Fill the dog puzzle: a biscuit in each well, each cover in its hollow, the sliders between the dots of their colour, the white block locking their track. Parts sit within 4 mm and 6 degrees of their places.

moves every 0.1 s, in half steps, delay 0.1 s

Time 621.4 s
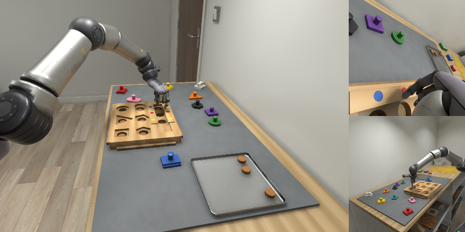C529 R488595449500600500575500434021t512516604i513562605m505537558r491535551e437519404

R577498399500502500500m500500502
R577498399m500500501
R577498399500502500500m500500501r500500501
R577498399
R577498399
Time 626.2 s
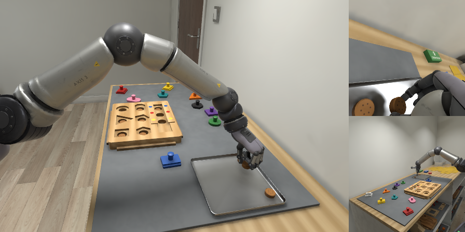C529 R553599367500600500573500431012t513521604i513555605m505537558r491534553e470520369

R427472581
R417486592m500500498r500500498
R411494597
R411498597
R411498597m500500499r500501498
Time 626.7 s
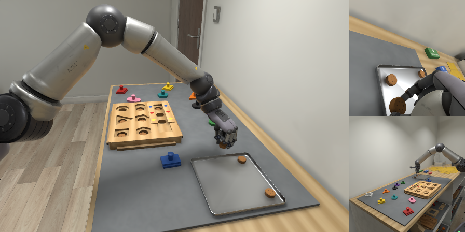C529 R537595385501600500573500431012t512521604i513555605m506537555r491534550e459512379

R412500595e446490544
R410498594500500502500e449492541
R412498595e449496539
R412498595e449500539
R411498597e450506537
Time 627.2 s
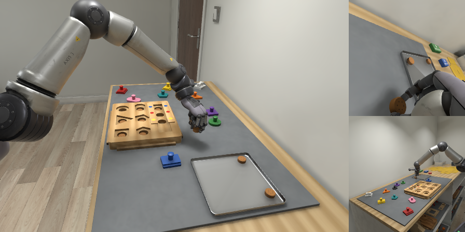C529 R518595406500600500573500431012t512521604i513555605m506537555r491535548e446510390

R411498597e452508535
R411498597
R412498595
R412498593
R418498586
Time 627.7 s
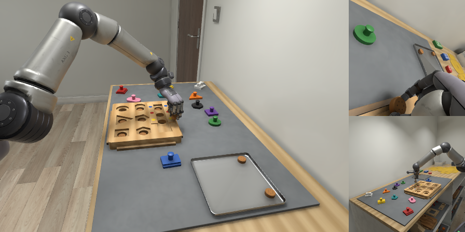C529 R499595428500600500573500431012t512521604i513555605m506537555r491535548e435512398

R428498573
R446498555
R464498538
R480498520
hold
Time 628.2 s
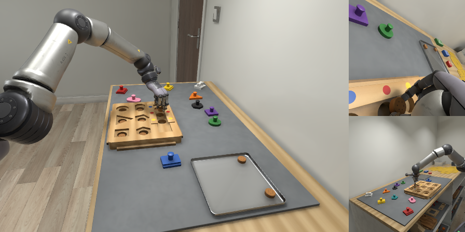C529 R486595442500600500573500431012t512521604i513555605m506537555r491535548e427516404

hold
hold
R498508498
R499518496
R499524496
R498522498
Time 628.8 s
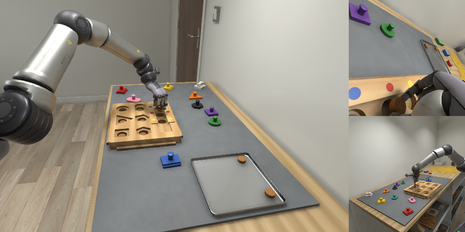C529 R485596442500600500573500431012t512521604i513555605m506537555r491535548e427517405

R496516497
R496512499
hold
R498502500
hold
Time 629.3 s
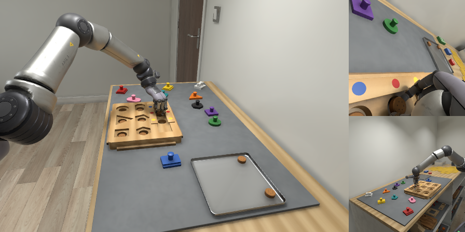C529 R485600442500600500573500431012t512521604i513555605m506537555r491535548e427518406

hold
R498496498t501505499i501495499
Rt500502500i500498500
R498494498t500499500i500501500
R498494498t500498500i500502500
R498488500t500497500i500503500
R501482496t500496500i500504500
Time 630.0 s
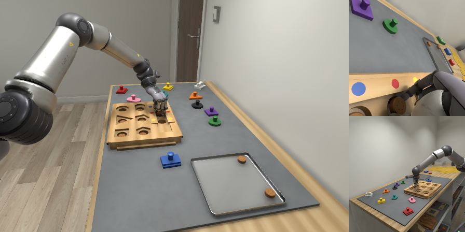C529 R485600442500600500573500431015t512519604i513557605m506537555r491535548e427518406

R509474487500502500500t500497500i500504500m500500502r500500501e509484485
R522474470m500499504r500499504
R544480443500504500500i500502500m500500505r500499505
R563488419500506500500m500500505r500499505
R574494403500508500500
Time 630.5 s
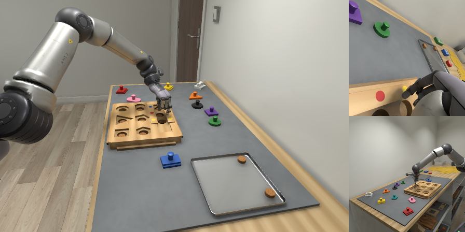C529 R490596436500600500571500430020t512516604i513562605m506537559r491534552e429515403

R580496396500508500500m500500502r500500502
R582498394500508498500m500500501
R582498394500508498500e553486461
R582498394500508498500m500500501
R583498392500508500500
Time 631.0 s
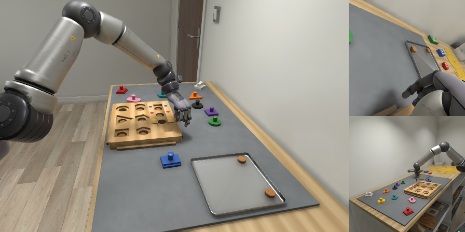C529 R509595413500600500567500426021t512516604i513562605m506537562r491534555e438510395

R585500392498510500500
R584498394498510500500
R584498394498508498500
R582498396500508498500e561512451
R582498394500508498500
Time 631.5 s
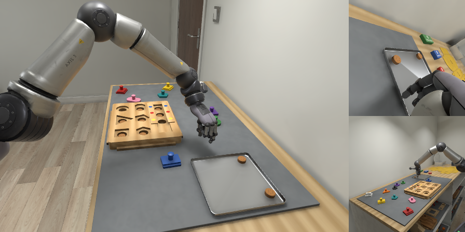C529 R528595390500600500562500421021t512516604i513562605m506537562r491534555e451511386

R582498394500508500500
R584498394500508500500
R582498394500508500500
R582498394498508498500
R582500396498508498500
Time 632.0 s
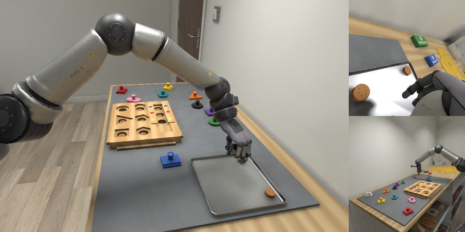C529 R547595366499600501557501418021t512516604i513562605m506537562r491534555e465516374

R576500405498508498500
R566502415500508498500
R549502436
R533502456e525542485
R517502477e513526496
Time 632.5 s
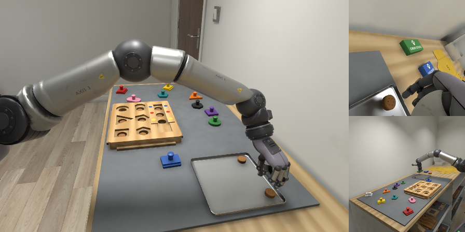C529 R562596347500600501552501415021t512516604i513562605m506537562r491534555e476527363

R506500491498500500500
hold
hold
hold
R497504504
R497512504
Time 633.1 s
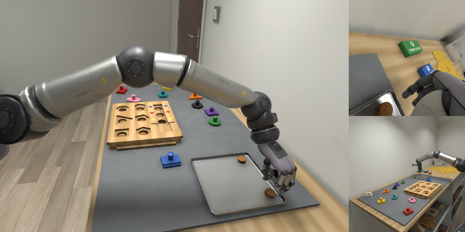C529 R564596345500600500552500415021t512516604i513562605m506537562r491534555e478530362

R497522504
R498528502
R498528502
R498524502
R498518502
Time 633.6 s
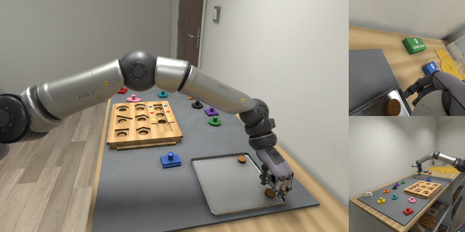C529 R564602346500600500552500415021t512516604i513562605m506537562r491534555e479532363

R498512502
hold
hold
hold
R496500499t501504500i500496500
R496502499t501505500i500495500
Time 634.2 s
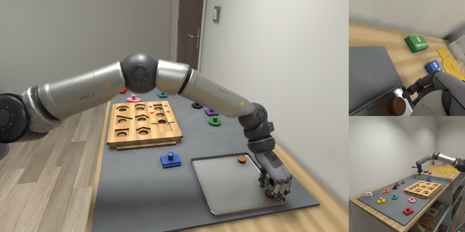C529 R564604346500600500552500415021t512516604i513562605m506537562r491534555e479534363

R498502500t500505500i500495500
Rt500504500i500495500
R498500502t500504500i500495500
Rt500501500i500498500
R498492500t500505498i500494498m500500499r500500499
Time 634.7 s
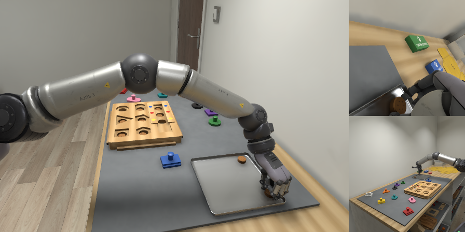C529 R564605346500600500552500415013t513521605i513557606m506537562r491534555e479534363

R498484500t500507498i501493498m500500497r500500497
R498468502t500509498i501492498
R490458508m500500497
R469452531500498500500m500500497r500500498
R449458553500496500500t501508499r500500498
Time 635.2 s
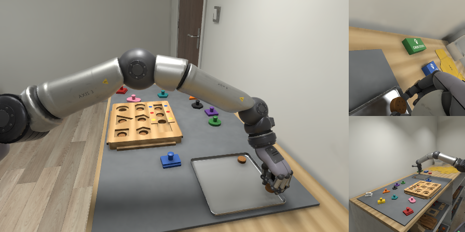C529 R563599346500600500552500415012t512522604i513556605m506537559r491534552e478532363

R428470575500492500500
R417484588500492500500m500500497r500501498
R412494593500492500500e438446555
R412498595500492500500
R412500595500490500500
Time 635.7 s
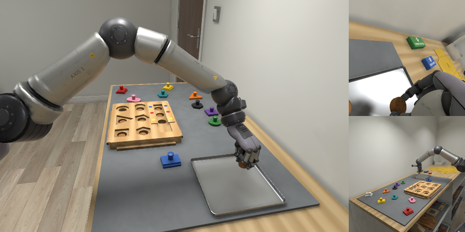C529 R547595364501600500557500418012t513522605i513556605m506537555r491535549e466518375

R412498595500490500500
R412498595502492502500
R412498595502492502500
R412498593500492502500
R412498593500490500500e436486536
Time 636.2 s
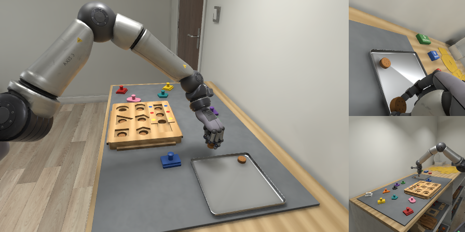C529 R528595385500600500562500422012t513522605i513556605m506537555r491535549e451511386

R412498593500490500500e437488530
R412498593500492500500
R412498593500492500500
R412498593502492502500
R412498595502490500500
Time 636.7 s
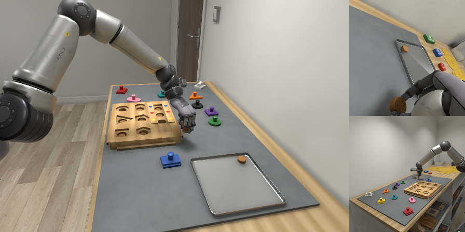C529 R508595406501600500567499426012t513522605i513556605m506537555r491535549e436509394

R415498591502492500500
R420498584500492500500
R431498572500494502500e466506516
R448498555e478506510
R464498536e487504506
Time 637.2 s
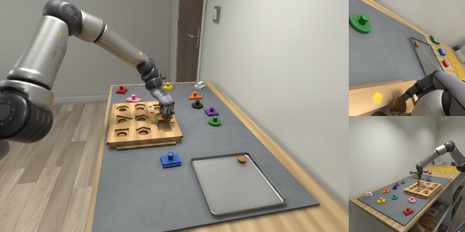C529 R491595425500600500572500430012t513522605i513556605m506537555r491535549e424510400

R480498518
hold
hold
hold
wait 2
R498508498500498500500
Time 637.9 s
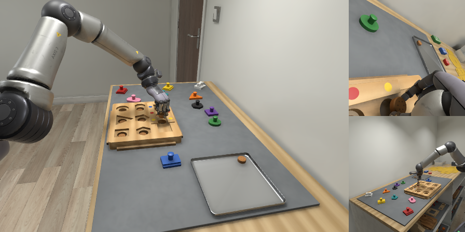C529 R488595428500600500572500431012t513522605i513556605m506537555r491535549e422511401

R500518498
R500524498
R500522500
R498516500500500498500
R496512499
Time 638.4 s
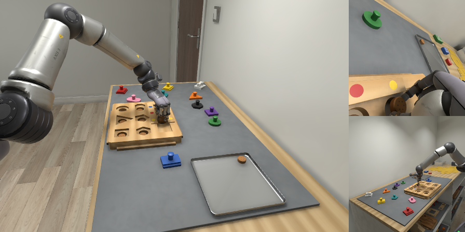C529 R488599428500600500573500431012t513522605i513556605m506537555r491535549e423512402

R498506500
hold
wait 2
Rt500506499i501494499r500500499
R498496498t500502500i500498500
Rt500499500i500501500r500500501
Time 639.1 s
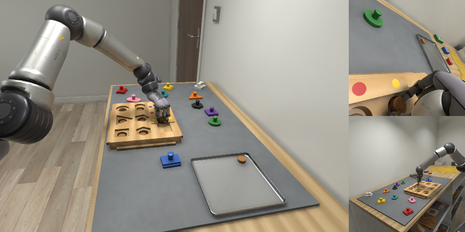C529 R488600428500600500573500431012t513522605i513556606m506537555r491535549e423514403

R498494498t500498500i500502500r500500501
R496488499t500497500i500503500
R498480498t500496500i500504500
R510474490500498500500t500496500i500504500m500500503r500499503
R529474475500496500500m500500505r500499504
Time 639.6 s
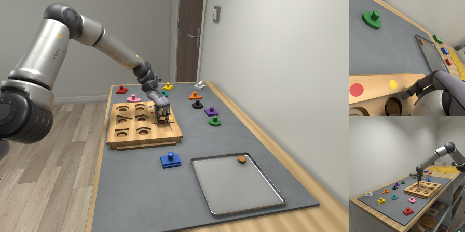C529 R488598428500600500573500431018t512518605i512560606m506537555r491535549e422513402

R558480454500492500500m500500505r500499504
R582488437500488500500m500500505r500500503
R599496422500486500500e565486468
R606498417500484500500r500500502
R607498415500484500500
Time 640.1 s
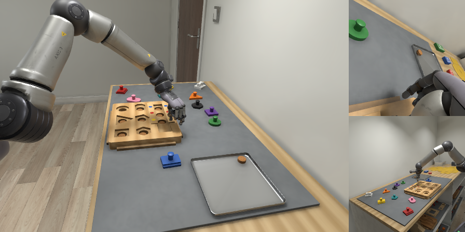C529 R504595416500600500578500437021t512516605i512562606m506536562r491534555e430509398

R607498415500484498500
R607498415500484498500
R606498417500482498500
R607498415500482498500
R608498417500484498500e583516433
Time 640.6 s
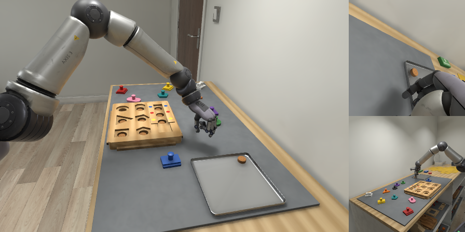C529 R528595398500600500585500448021t512516605i512562606m506537562r491534556e447509388

R608498417500484498500
R604502419500484500500
R587514430498486498500
R565528448498488498500
R536536471
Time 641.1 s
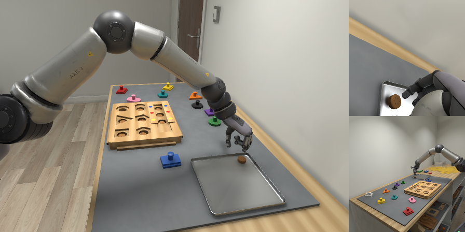C529 R551597380500600500591500458021t512516605i512562606m506537562r491534556e465514373

R514536489
R500528498
R498520502
R498510502
R498504500
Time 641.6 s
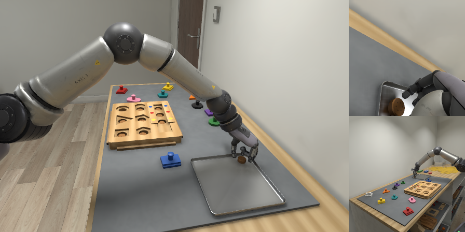C529 R554604378500600500592500460021t512516605i512562606m506537562r491534556e469520372

hold
hold
hold
Rt500506500i500494500
R498500502t500507500i500493500
Ri500493500
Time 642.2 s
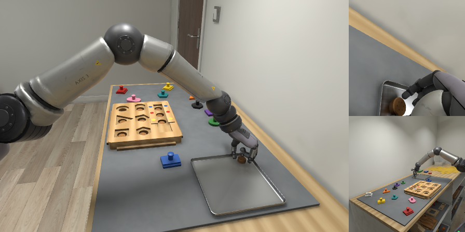C529 R554604378500600500592500460017t512518605i512560606m506537562r491534556e470520372

Rt500506500i500493500
R498500500t501504499i501495499
Rt501508497i502491497m500500498r500500498
R498494500m500500497
R498482500t500510498i501490498r500500497
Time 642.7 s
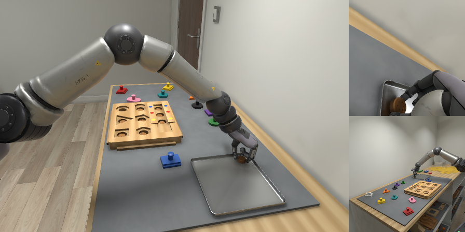C529 R554604378500600500592500460012t513521605i513555606m506537561r491534555e470521372

R495464503500498500500m500500497
R486452507
R458452526500492500500t501510498m500500497r500500498
R428460545500488500500e446446514
R402474562500482500500
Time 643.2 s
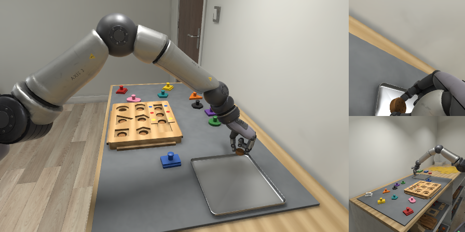C529 R550597381500600500593500463011t512522605i513555606m506537557r491534552e466516372

R390488570500480500500m500500498r500501498
R386496573500480500500
R385500575500480502500
R386498573500480502500m500501499r500501498
R386498573500478502500
